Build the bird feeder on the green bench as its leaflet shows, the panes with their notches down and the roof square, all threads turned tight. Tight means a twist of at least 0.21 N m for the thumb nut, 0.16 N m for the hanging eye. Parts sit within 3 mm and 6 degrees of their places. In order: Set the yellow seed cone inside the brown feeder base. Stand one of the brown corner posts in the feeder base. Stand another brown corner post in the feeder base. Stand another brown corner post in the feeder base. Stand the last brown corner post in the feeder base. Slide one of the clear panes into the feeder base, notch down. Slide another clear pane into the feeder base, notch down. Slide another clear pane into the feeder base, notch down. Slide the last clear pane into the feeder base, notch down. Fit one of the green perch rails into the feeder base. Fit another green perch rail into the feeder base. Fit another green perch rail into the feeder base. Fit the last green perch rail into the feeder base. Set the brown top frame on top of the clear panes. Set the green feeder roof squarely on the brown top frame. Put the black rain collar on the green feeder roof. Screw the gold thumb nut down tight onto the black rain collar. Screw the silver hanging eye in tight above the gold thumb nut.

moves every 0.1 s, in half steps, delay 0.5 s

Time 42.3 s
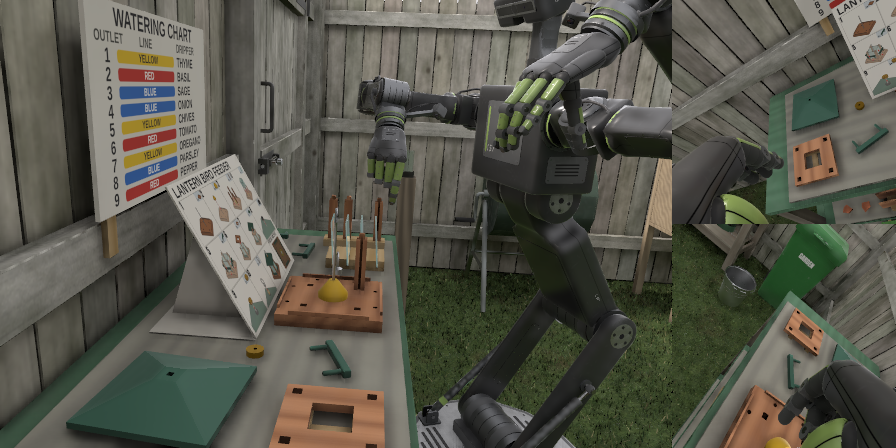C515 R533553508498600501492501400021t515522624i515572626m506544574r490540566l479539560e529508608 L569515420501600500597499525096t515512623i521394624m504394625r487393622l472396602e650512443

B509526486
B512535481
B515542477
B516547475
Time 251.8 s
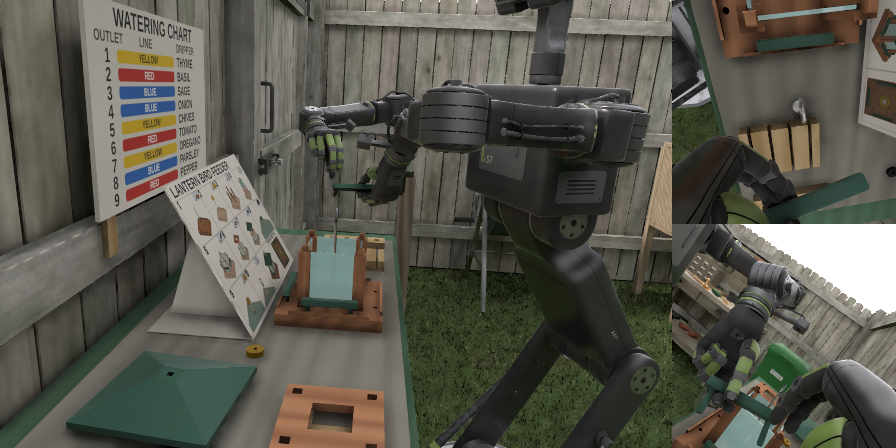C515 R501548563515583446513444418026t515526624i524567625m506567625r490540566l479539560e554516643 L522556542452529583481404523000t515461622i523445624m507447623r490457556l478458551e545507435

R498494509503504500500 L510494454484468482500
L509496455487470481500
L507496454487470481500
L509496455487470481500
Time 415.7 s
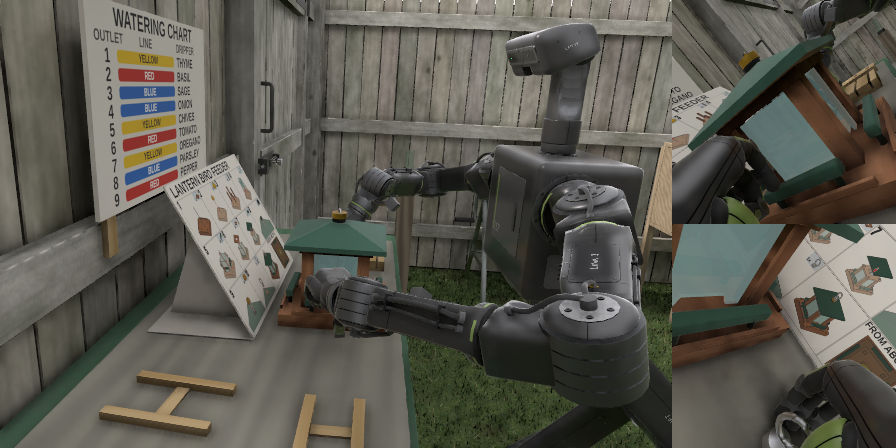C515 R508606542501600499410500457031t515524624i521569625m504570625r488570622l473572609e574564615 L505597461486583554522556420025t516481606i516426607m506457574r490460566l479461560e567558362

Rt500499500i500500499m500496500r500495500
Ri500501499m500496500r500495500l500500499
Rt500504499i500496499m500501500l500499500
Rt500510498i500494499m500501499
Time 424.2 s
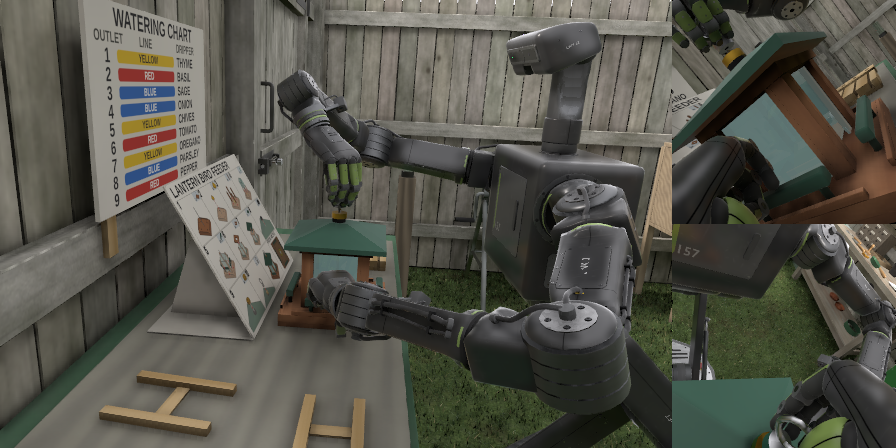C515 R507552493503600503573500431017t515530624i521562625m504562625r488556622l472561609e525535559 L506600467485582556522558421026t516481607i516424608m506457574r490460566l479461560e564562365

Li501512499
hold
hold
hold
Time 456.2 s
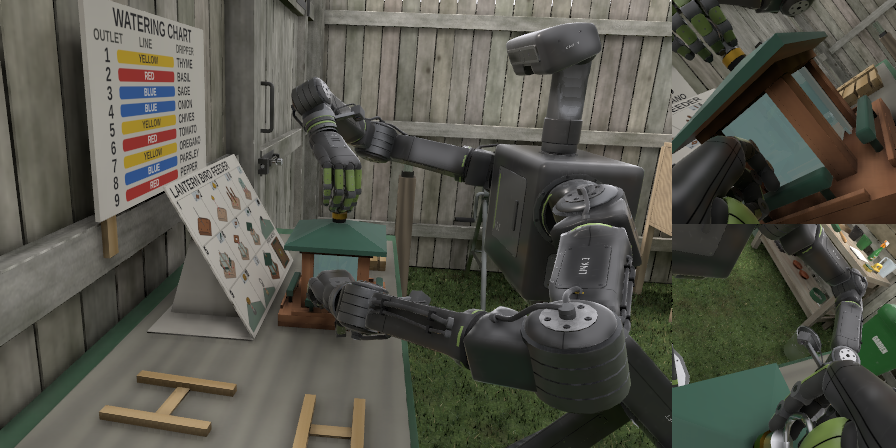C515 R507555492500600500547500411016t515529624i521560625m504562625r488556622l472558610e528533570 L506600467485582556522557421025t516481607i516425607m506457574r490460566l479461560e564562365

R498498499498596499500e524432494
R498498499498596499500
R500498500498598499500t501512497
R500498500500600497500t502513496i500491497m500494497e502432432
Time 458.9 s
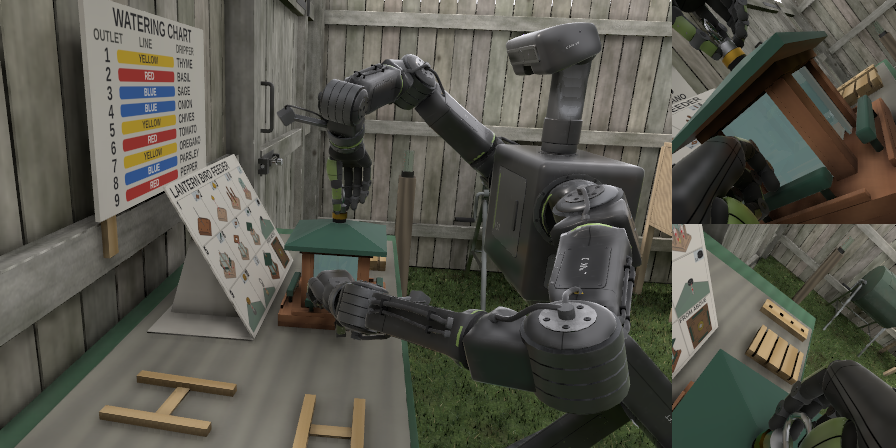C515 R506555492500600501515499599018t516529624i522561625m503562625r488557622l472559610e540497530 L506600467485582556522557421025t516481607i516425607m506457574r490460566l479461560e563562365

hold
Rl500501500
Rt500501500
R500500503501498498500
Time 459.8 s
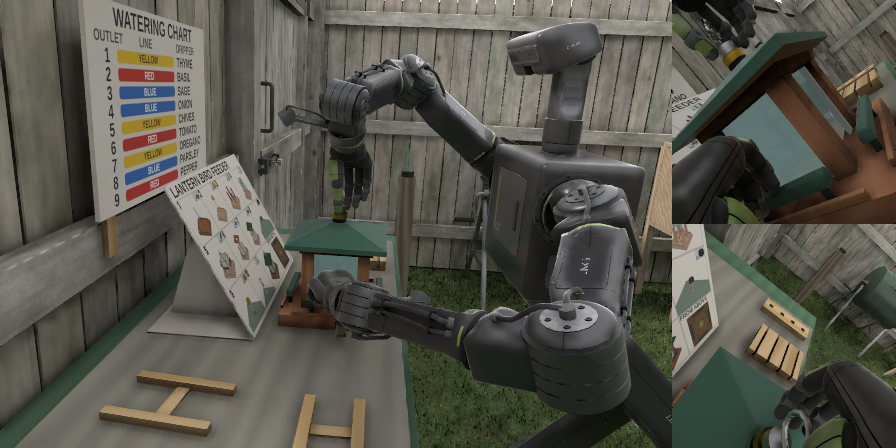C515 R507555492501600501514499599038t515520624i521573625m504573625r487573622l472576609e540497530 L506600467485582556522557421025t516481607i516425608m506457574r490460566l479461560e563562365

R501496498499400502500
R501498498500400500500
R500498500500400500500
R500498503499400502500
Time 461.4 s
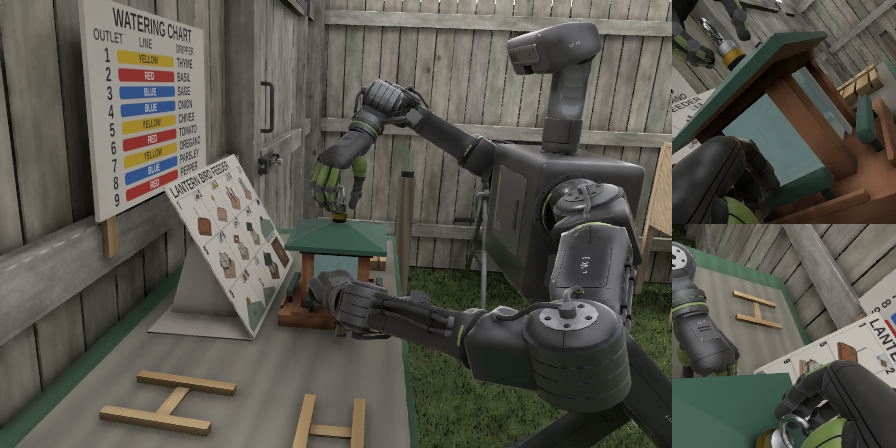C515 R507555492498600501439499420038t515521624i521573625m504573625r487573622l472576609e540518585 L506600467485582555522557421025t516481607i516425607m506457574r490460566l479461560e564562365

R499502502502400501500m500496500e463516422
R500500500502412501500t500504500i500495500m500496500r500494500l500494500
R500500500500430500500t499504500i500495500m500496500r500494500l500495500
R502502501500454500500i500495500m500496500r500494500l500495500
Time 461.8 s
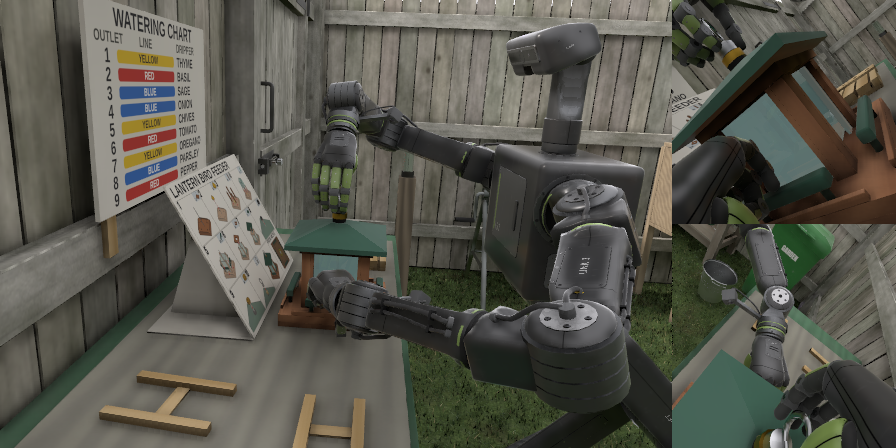C515 R507555492499600499498499400038t515521624i521573625m504573625r487573622l472576609e535528582 L506600467485582555522557421025t516481607i516425607m506457574r490460566l479461560e564562365

R500500503502480501500t500504500i500495500m500496500r500494500l500495500
Rt500499500i500495500m500496500r500494500l500495500
Ri500495500m500496500r500494500l500495500
Ri500499500m500496500r500494499l500495500
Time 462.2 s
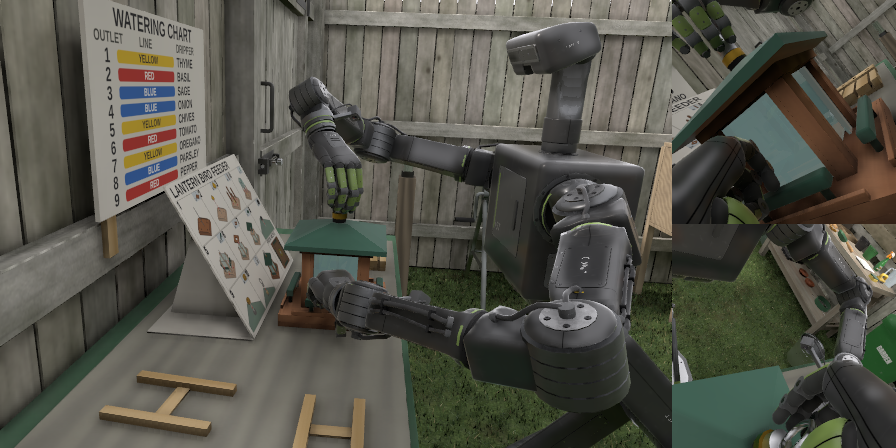C515 R507555492500600498564499423029t516524624i521568625m504569625r487567622l472570609e527533567 L506600467485582555522557421025t516481607i516425607m506457574r490460566l479461560e564561365

Rm500495500r500494499l500495500
Rm500495500l500495500
Rt500506499i500496499m500500499r500502500l500499500
R499500502500516500500t501512497i500493498m500499498
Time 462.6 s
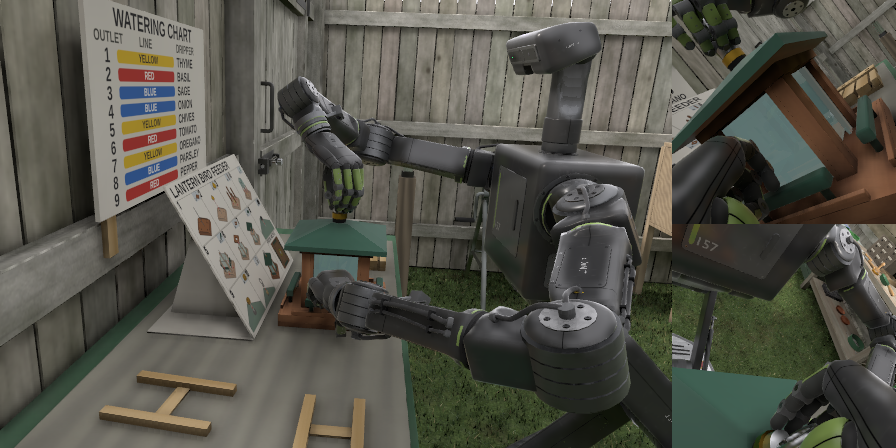C515 R507555492500600498579499438021t515526624i521562626m504563625r487558622l472562609e525534561 L506600467485582556522557421025t516481607i516425607m506457574r490460566l479461560e564561365

R499500502500538500500t501517496i500491497m500497498e510498537
R500498500500562500500t501509498i500494498m500497499
R500498500500584500500t502510498i499493498m500496499e528488573
R500498500498596499500
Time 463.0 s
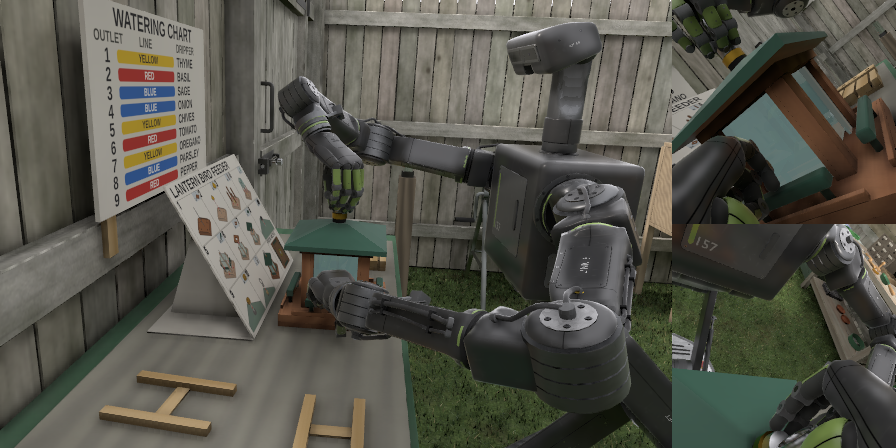C515 R508555492500600499579499438021t515525624i521561626m504560626r487552621l472557609e525534561 L506600467485582556522557421025t516481607i516425607m506457574r490460566l479461560e564561365

R500496500498600499500
R500498500498598499500t502512497i499491497m500495498e541458557
R500498500497598500500t503514496i499490497
R500496500499596502500t503515496m500494498
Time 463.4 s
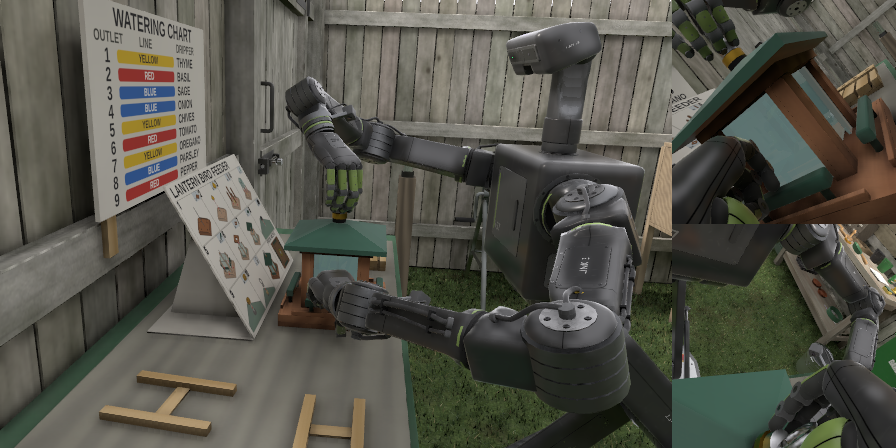C515 R507555492499600499553500415017t514528624i522560625m504561625r487555621l472557609e529533573 L506600467485582556522557421025t516481607i516425607m506457574r490460566l479461560e564562365

R500498500500596500500
R500498500498596499500t503514496m501494497
R500498500500598497500e512428458
R500498500501600498500
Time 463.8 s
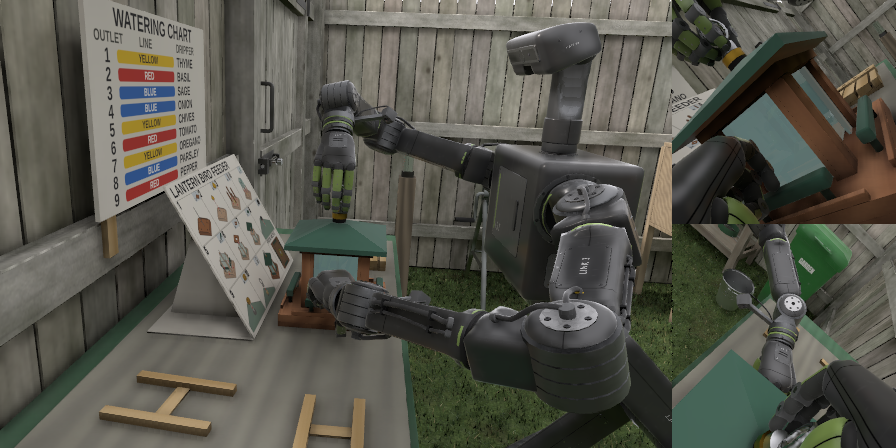C515 R507556492499600500491500400017t514529624i521560625m504561625r487555621l472557609e535527583 L506600467485582556522557421025t516481607i516425607m506457574r490460566l479461560e564562365

R500498500503600500500
R500500500503602500500e497438407
R500500500501602498500t503512497i499489496
R500500503501602498500
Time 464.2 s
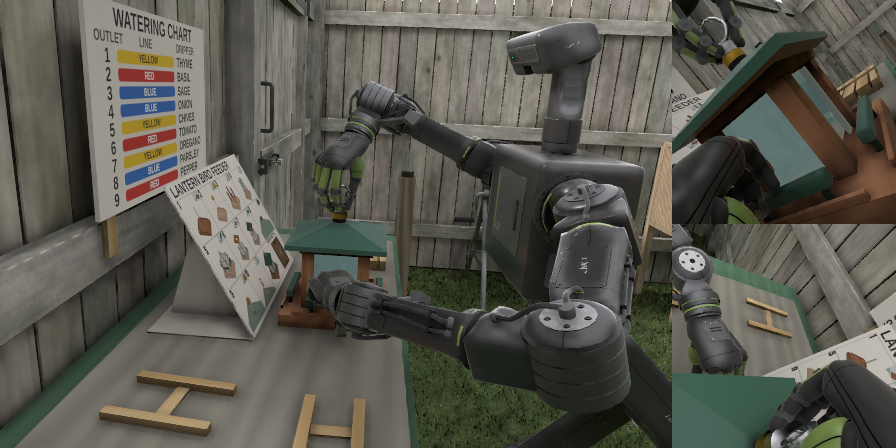C515 R507556492499600500421499439016t514530624i521560626m504562626r487555621l472557609e541511581 L506600467485582556522557421025t516481607i516425607m506457574r490460566l479461560e564562365

R500500503503602497500e498474399
R503502503503602497500
R503502503504600498500e507484407
R503502503503600497500
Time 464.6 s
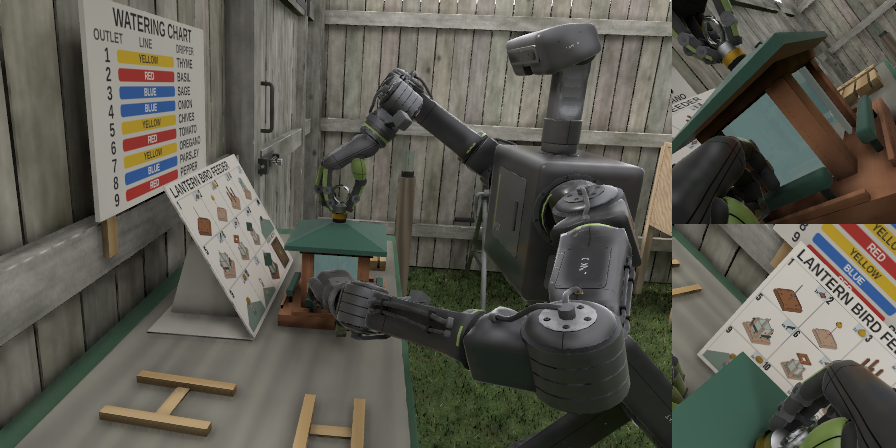C515 R506555492499600500400499509016t514530624i521561626m504562625r487555621l472557609e541499563 L506600467485582556522557421025t516481607i516425607m506457574r490460566l479461560e563561365

R503500503503602497500e480532436
R505502504501594496500e484528447
R506502502501574496500e504504454
R506500500501550498500t500514496m500495499e512494463
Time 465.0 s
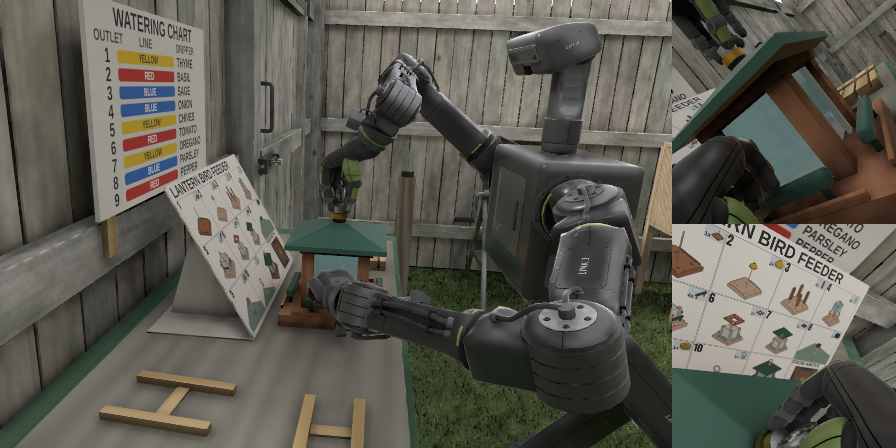C515 R506555492499600500434499575016t516530624i521561626m504562625r487555621l472557609e541494544 L506600467485582556522557421025t516481607i516425607m506457574r490460566l479461560e563562365

R506500500501524498500
Li501509501
hold
hold
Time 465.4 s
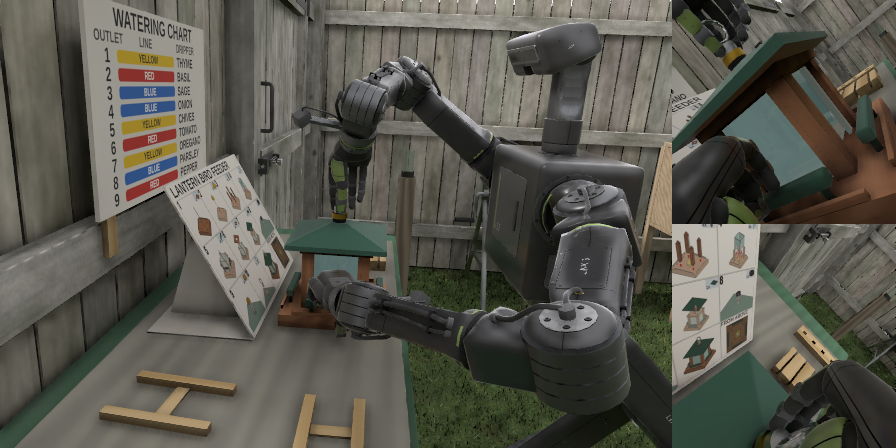C515 R506555492500600501492499600016t516530624i521560625m504561625r487555621l472557609e539498534 L506600467485582556522557421025t516481607i516425607m506457574r490460566l479461560e563562365

Rt501508498i500494498m500497499
Rt500501500i500499500m500499500
Rt500498500i500502500m500502500r500502500l500502500
Rt500496500i499504500m500504500r500505500l500505500
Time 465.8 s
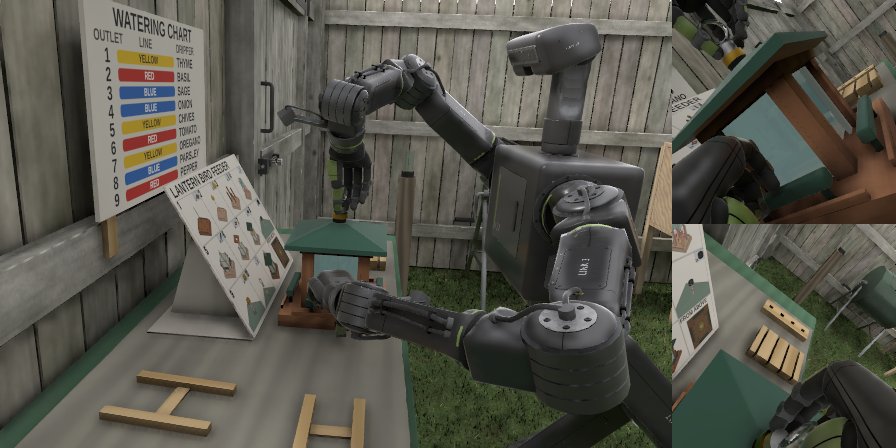C515 R506555492500600502515498599017t515529624i521560625m504561625r487555621l472557609e540497530 L506600467485582556522557421025t516481607i516425607m506457574r490460566l479461560e563562365

Rt500492500i499511500m500510500r500514500l500512500
Rt500491500i500513499m500510500r500511500l498515500
Rt500496500i500509500r500510500l500512500
Ri500502500r500507500
R499500502
hold
Rl500501500
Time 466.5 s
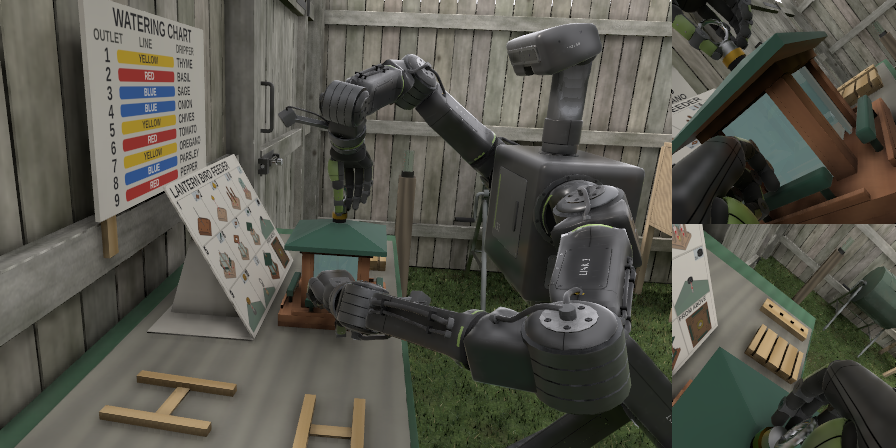C515 R507555492501600501515498599031t515522624i521569626m504569625r487565621l472566609e540497530 L506600467485582556522557421025t516481607i516425608m506457574r490460566l479461560e564562365

hold
R500498503500490500500
R499498502500468500500e493502520
R500498500500442500500e486508538
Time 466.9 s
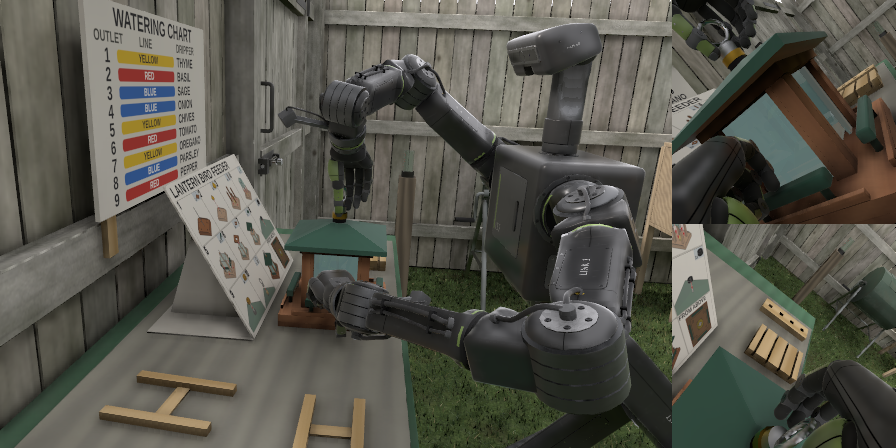C515 R507555492501600502514498599038t515520624i521573626m504573625r487574621l472575609e540497530 L506600467485582556522557421025t516481607i516425608m506457574r490460566l479461560e564562365

R500498500499418502500 Li502510500
R500498500499404502500e519470552
R500498500500400500500
R501498498500398500500e514486574
R501498498499398502500
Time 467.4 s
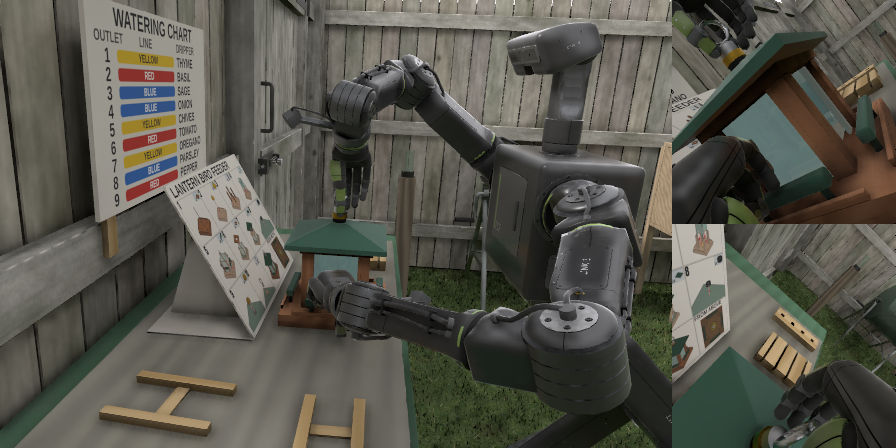C515 R507555492501600502491498600038t515520624i521573626m504573625r487574621l472576609e539498534 L506600467485582556522557421025t516481607i516425608m506457574r490460566l479461560e563561365

R502496501499400502500e496524596
R500498503500400500500
R500498503500400500500
R502498501499398502500e504552595 Li500510500
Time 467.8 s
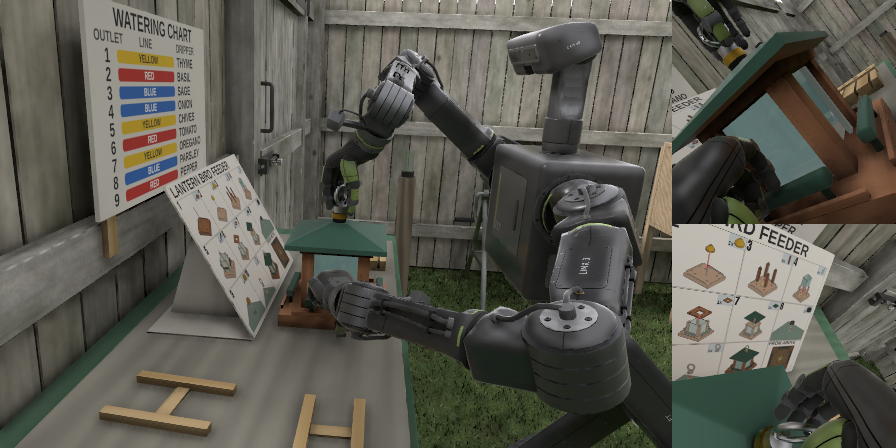C515 R507555492500600502426499567038t515520624i521573626m504573625r487574621l472576609e542494548 L506600467485582556522558421025t516481607i517425608m506457574r490460566l479461560e563562365

R502500501499400502500
R500500503499402502500
R499500504500406500500
R499500504500410500500e495554535
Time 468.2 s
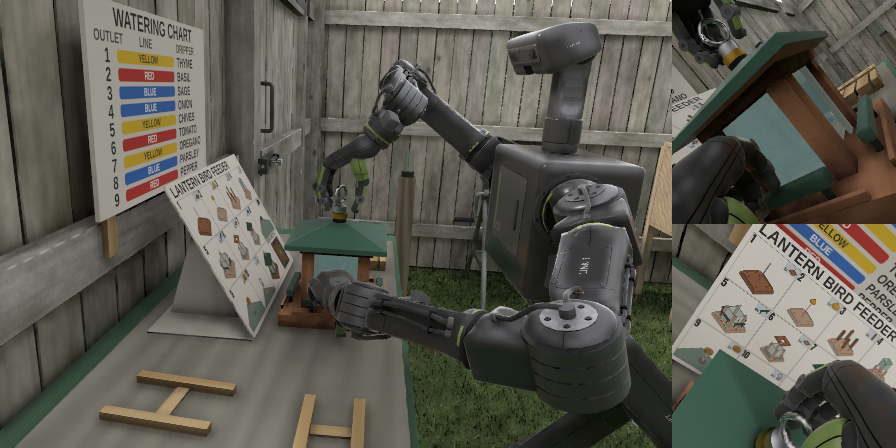C515 R507555491499600502400499507038t515520624i521573626m504573625r487574621l472576609e541498563 L506600467485582556522557421025t516481607i517425608m506457574r490460566l479461560e564561365

R497500503500412500500 Li501509500
R497500503500410500500e477552496
R499502502500406500500
R499500502500402500500
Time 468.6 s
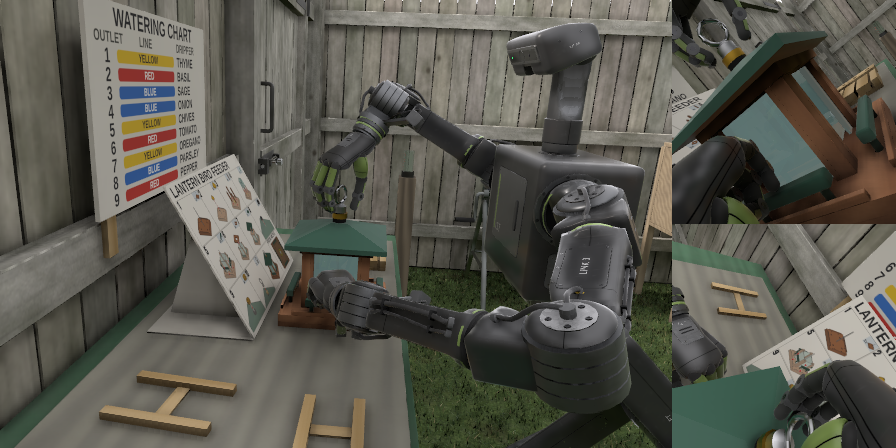C515 R507555491498600501423499437038t515520624i521573626m504573625r487574621l472576609e541511581 L506600467485582555522557421025t516481607i516425607m506457574r490460566l479461560e564562365

R499500502500398500500e459538443
R499502502500398500500
R500502500502400501500
R500502500502416501500
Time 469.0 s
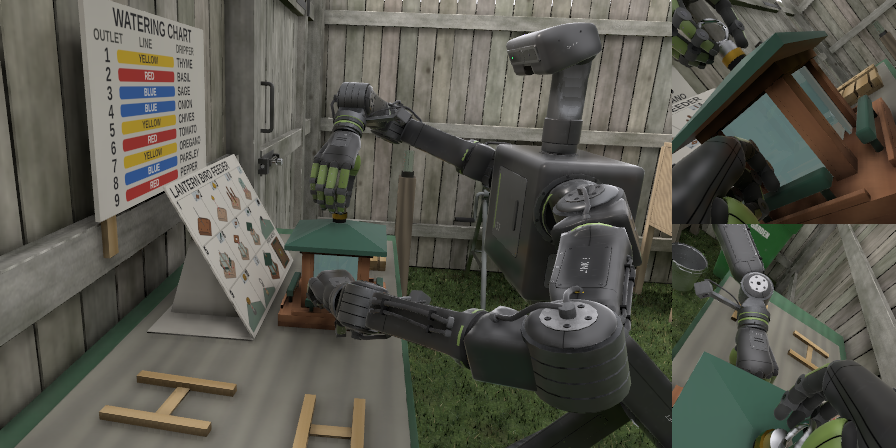C515 R508555492499600500488500401038t515520624i521573626m504573625r487574621l472576609e537525584 L506600467485582555522557421025t516481607i516426607m506457574r490460566l479461560e564562365

R502498501502436501500e483492439
R502486507503462500500 Li501509501
R505472512506486500500t500505500i500495500m500495500r500496500l500495500
R507470514r500495500
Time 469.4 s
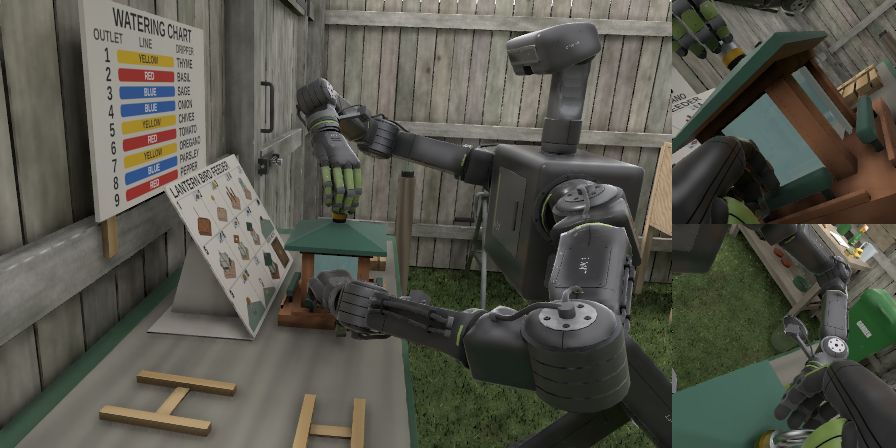C515 R508555492500600498552498415038t515520624i521573626m504573625r487574621l472576609e530531574 L506600467485582555522557421025t516481607i516426607m506457574r490460566l479461560e564562365

R507474511503500500500t500505500i500494500m500495500r500495500l500495500
R503484505503500500500t500504500i500495500m500496500r500495500l500495500
R502494501t501500500i500499500m500499500
Rt501507498i500496499m500498499
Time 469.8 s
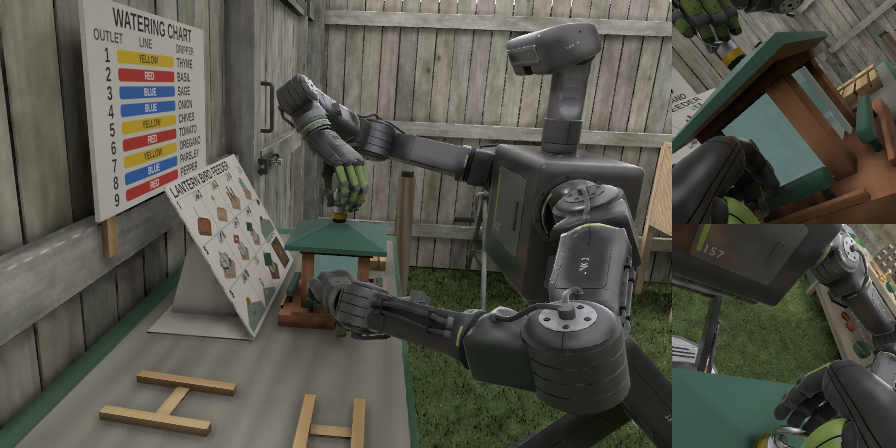C515 R508552493501600500582499442036t515521624i521572626m504572625r487573621l472575609e526530560 L506600467485582556522557421025t516481607i516425607m506457574r490460566l479461560e563562365

Rt500502500i500499500m500499500 Li501509501
Rt500505499i500496499m500498499
Rt500510497i500494498m500497499
R499498502t500502500i500496500m500496500r500495500l500495500
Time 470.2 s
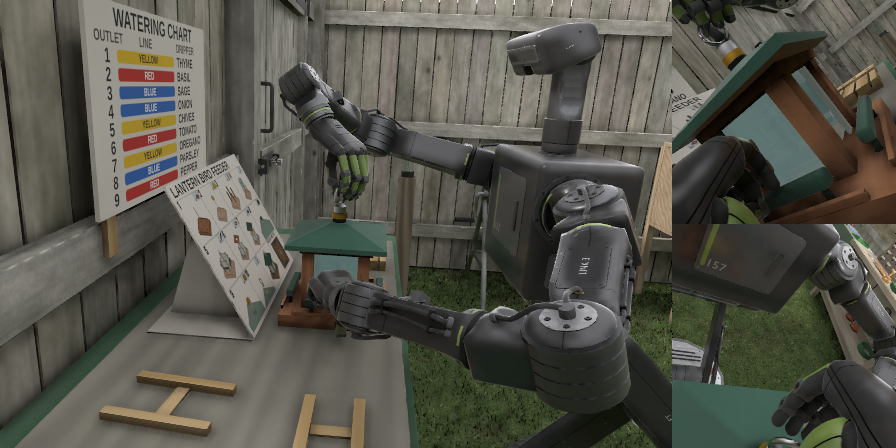C515 R509549494501600501582500442025t515526624i521566626m504566625r487567621l472568609e526528560 L506600467485582555522557421025t516481607i516425607m506457574r490460566l479461560e564562365

R497496503500502500500t499499502m500497501
R497496503500504500500t499498502i500499501m500497501r500495500l500495500
Rt500502501i500498501m500496501r500496500l500497500
Rt501505499i500498500m500498500
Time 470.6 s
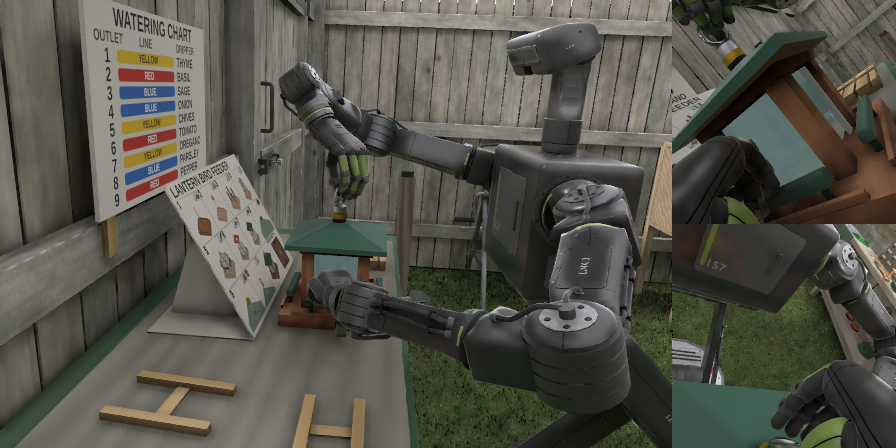C515 R509549494501600502582500442014t516533623i521561624m504564624r487566621l472567609e526528560 L506600467485582556522557421025t516481607i516425607m506457574r490460566l479461560e564562365

Rt502515495i500492497m500496498r500499500
R502500501500504500500t500501500i500499500m500499500
R502498501498512499500t499496501r500498500l500497500
R503498500498524499500t500501500i500499500m501500500r500495500l500494500
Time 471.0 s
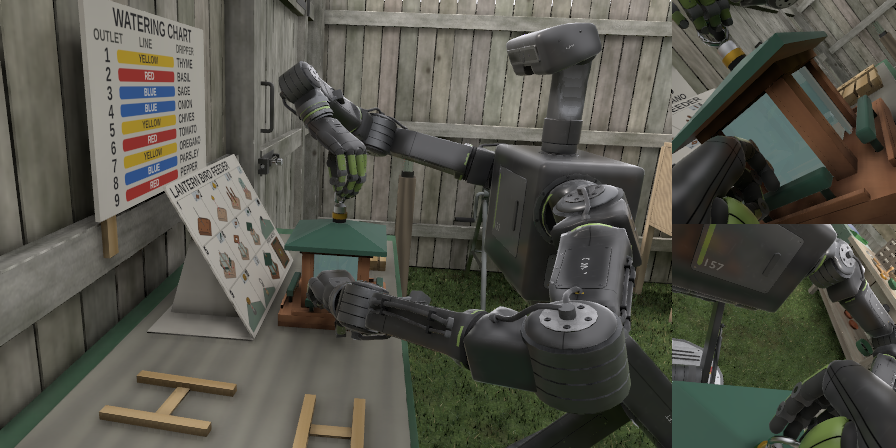C515 R509548494501600502581500441012t515533624i521559625m504560625r487560621l472562609e526528560 L506600467485582556522557421025t516481607i516425607m506457574r490460566l479461560e564562365

R503500500500534500500t500499501i500501500m501500500r500501500l501500500
R503500500500540500500m500501500l500503500
R501498498500542500500m499501500e515492538
R501498498500542500500
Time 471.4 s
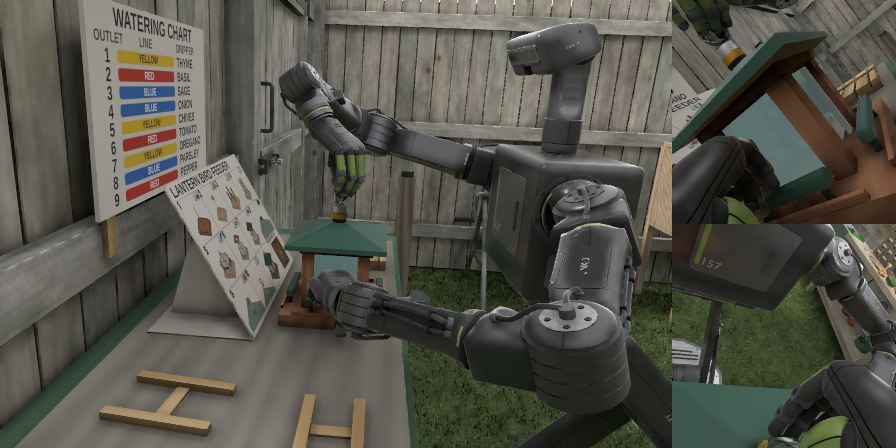C515 R509548494501600501578500438006t515537624i521557625m504558625r487558622l472560609e527528562 L506600467485582556522557421025t516481607i516425607m506457574r490460566l479461560e564562365

R501500498498542499500t501503499r500497499
R501500496498542499500t502504499
R500500497499542502500t503505499r501495498
R501500498499538502500t503507498r501494498e517486530
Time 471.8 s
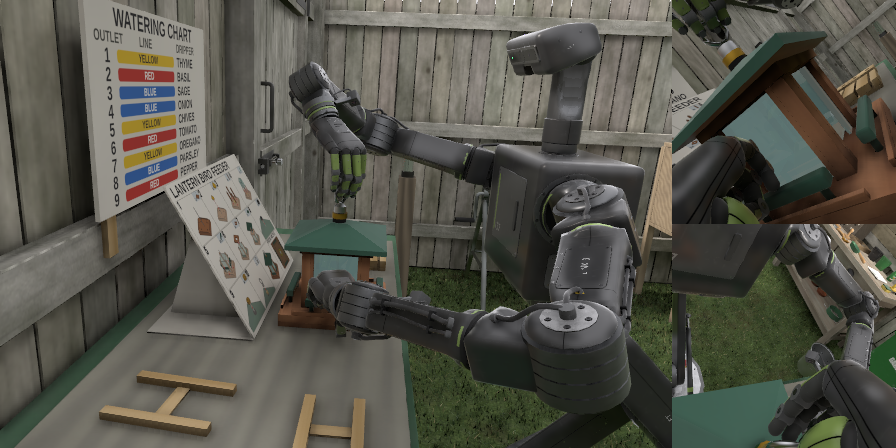C515 R509548494501600501558500418010t514533625i521558625m504558625r487561622l472560609e529527569 L506600467485582556522557421025t516481607i516425607m506457574r490460566l479461560e564562365

R501500498498530499500t504508498r501493498
R500500500498520499500t504509498r500491497
R500500500500510500500t505511498r500490497
Rt505512497r500489497
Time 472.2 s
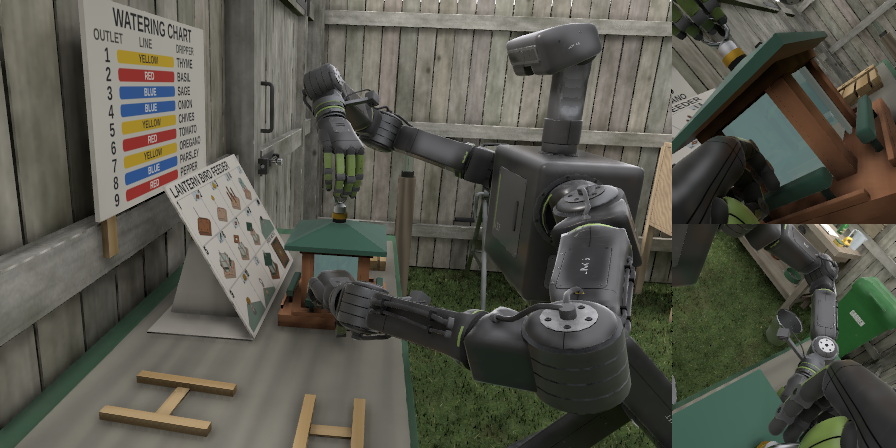C515 R510548493501600501529500404012t513531625i521558625m504558625r487563623l472560609e532526576 L506600467485582556522557421025t516481607i516425607m506457574r490460566l479461560e564562365

Rt506512497r501488496
Rt506513497r501488496
Rt506514496r502488496
Rt506515496r502487495
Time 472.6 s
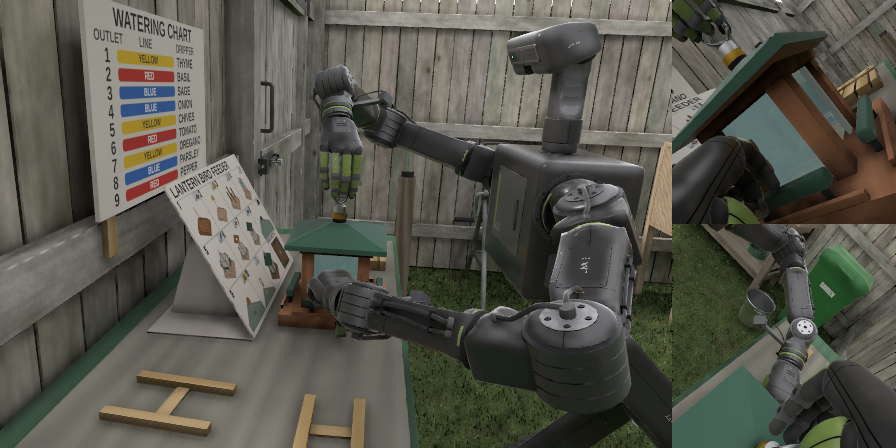C515 R510548492501600500515500401012t513531625i521558625m504558625r487563623l472560609e534525579 L506600467485582556522557421025t516481607i516425607m506457574r490460566l479461560e564561365

Rt507515496r502487495
Rt507516495r501486495
R502500501500506500500r501485494
R500500500500516500500t506517495
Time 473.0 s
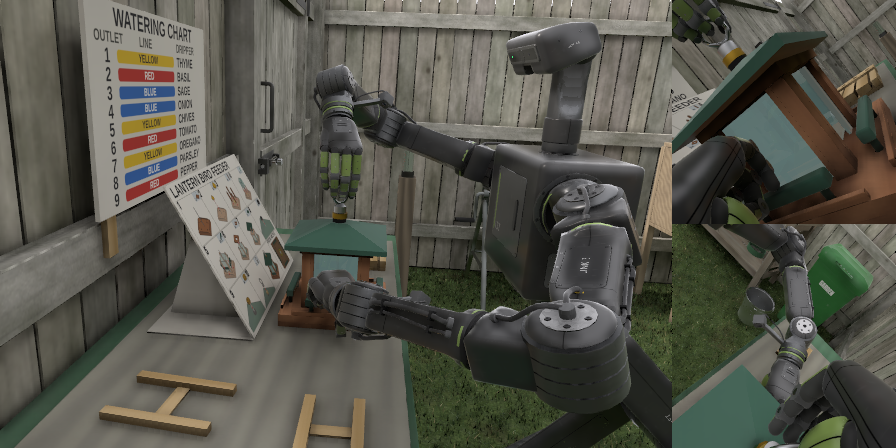C515 R510548492501600500515500401012t513531625i521558625m504558625r487562623l472560609e534524579 L506600467485582556522557421025t516481607i516425607m506457574r490460566l479461560e564561365

R500498500500518500500t506517495r502485494
R502498501498512499500
Rt506518494
Rt506519494r501484493
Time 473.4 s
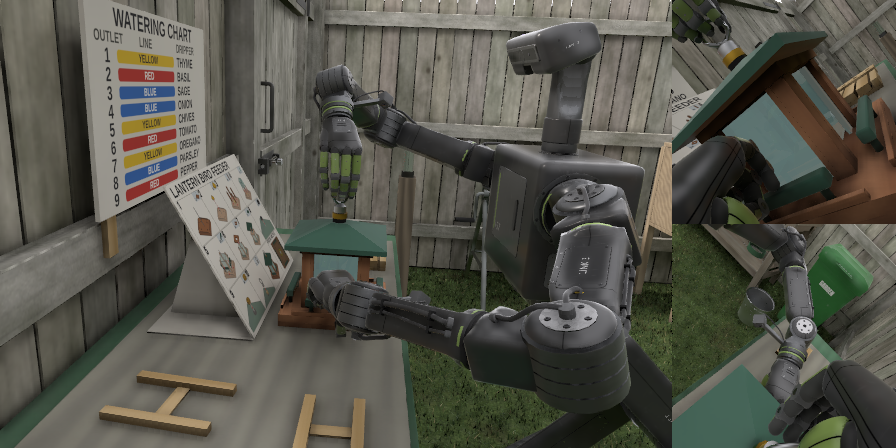C515 R510548492501600500514500401011t515532625i521558625m504558625r487561622l472560609e534524579 L506600467485582556522557421025t516481607i516425607m506457574r490460566l479461560e564561365

Rt506520494r501483493
Rt505508495i500511500m500511500r500493495l499511500
Rt505506495r501495495
Rt505505496r501496495l501509500
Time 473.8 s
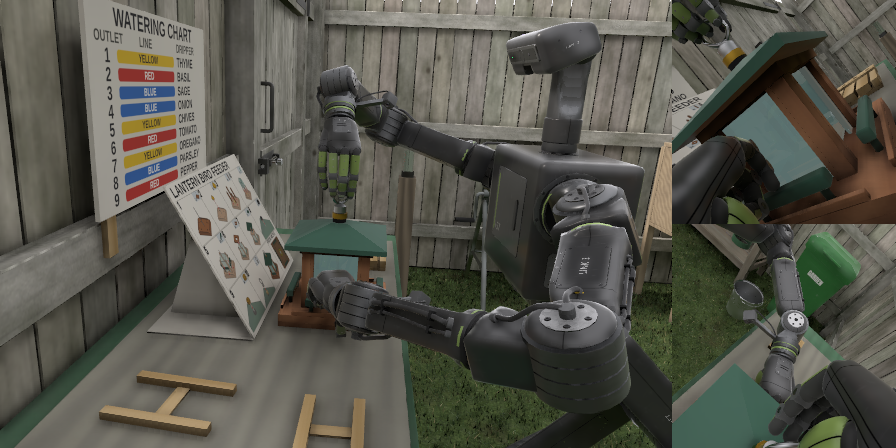C515 R510548492501600500506500400011t515532625i521558625m504558625r488561622l472560609e535524581 L506600467485582556522557421025t516481607i516425607m506457574r490460566l479461560e564561365

Rt505504497i500503500r501497496l501503500
R502496501500502500500t504503498r500499498
Rt503502499r500500499
Rt501500500r500500499
Rt500499501r500502500 Li501510500
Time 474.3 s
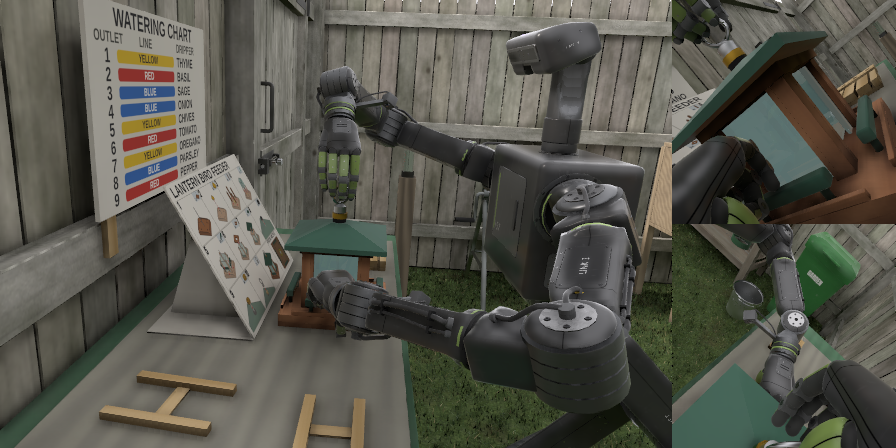C515 R510549492502600500506500400022t516531623i521568625m504569625r488562620l472571609e535524581 L506600467485582556522558421025t516481607i516425607m506457574r490460566l479461560e564561365

Rt499498501r500503501
Rt499498501r500504502
Rt497496501r500504502
Rt497496501r500503502
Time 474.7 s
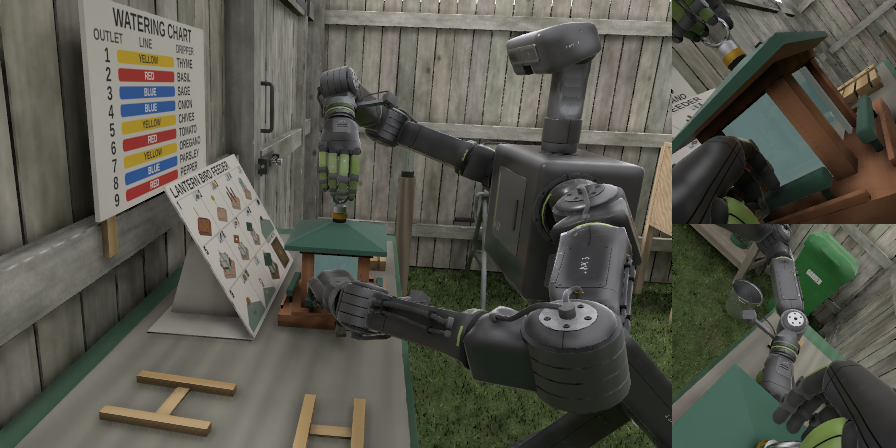C515 R510549492502600500505500400023t519531622i521569625m504569625r488564618l473572609e535524581 L506600467485582556522557421025t516481607i516425607m506457574r490460566l479461560e564561365

hold
Rt499498501
hold
Li501510501
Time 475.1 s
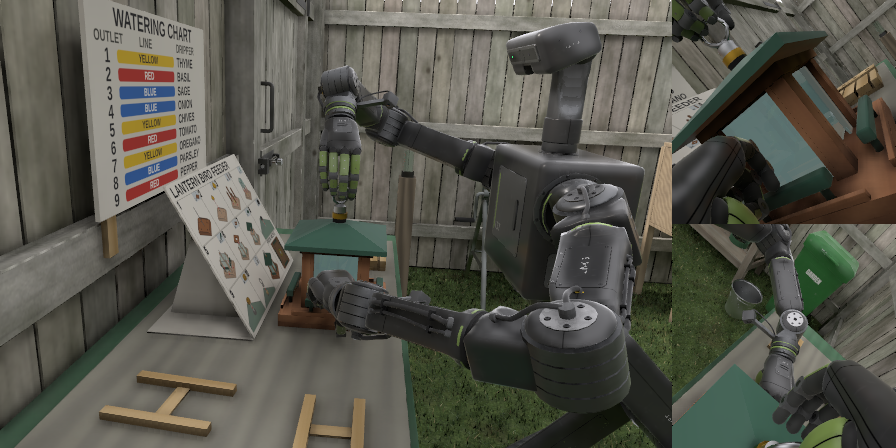C515 R510548492502600500505500400026t518528623i521569625m504569625r488567620l473572609e535524581 L506600467485582556522557421025t516481607i516425607m506457574r490460566l479461560e564561365

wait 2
R498500499
hold
R500500500
hold
R499496502 L503522500
R499476502 L502512501
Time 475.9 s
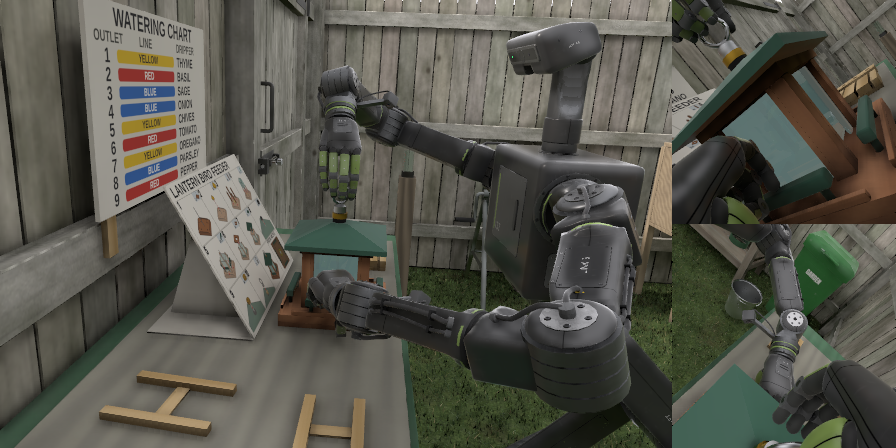C515 R510549492501600500505500400030t515524625i521569625m504569625r488570622l473572609e535524581 L506600467485582556522557421025t516481607i516425608m506457574r490460566l479461560e564561365

R502450501t500496500i500504500m500504500r500504500l500504500e505472491 L502502501i501509500
R518440510t500485500i500515500m500515500r500515500l500513500e513466500 L499492492497502497500
R539446522r500513500 L499484476
R564462538r500509500 L499478455i500502499
R584480549l500504499 L498476433i499495500
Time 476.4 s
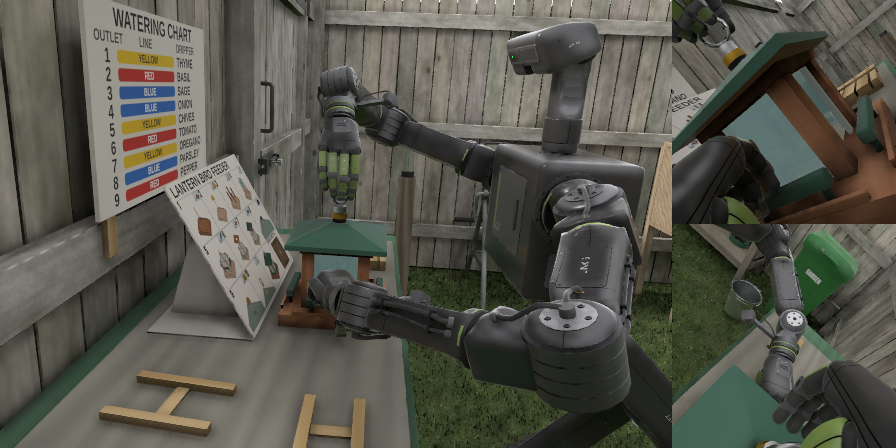C515 R510548492502600500505500400030t515524625i521569625m504569625r488570622l473572609e535524580 L506600467485582555522557421025t516481607i516426608m506457574r490460566l479461560e564561365

R593488557e548500564 L491474420497498500500i499493500e541476479
R593490557e554500563 L481470416497494497500i499494500e535472483
R592490556e555502559 L465460421495486493500
R592490556 L449452424492476491500
